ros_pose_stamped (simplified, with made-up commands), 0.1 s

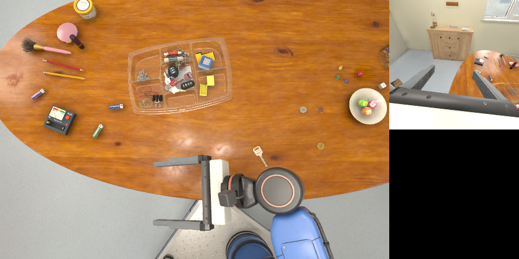R 369 422 253, -58 69 -43, 79 60 -10, 122. Camera 470 394 858, 11 8 -99, 59 -81 0
pose: {position: {x: 0.3694, y: 0.4222, z: 0.2531}, orientation: {x: -0.400, y: -0.745, z: -0.197, w: 0.496}}
gripper: {position: 0.1220}

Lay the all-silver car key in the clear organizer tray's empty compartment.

pose: {position: {x: 0.4063, y: 0.3932, z: 0.2252}, orientation: {x: -0.470, y: -0.742, z: -0.175, w: 0.446}}
gripper: {position: 0.1150}
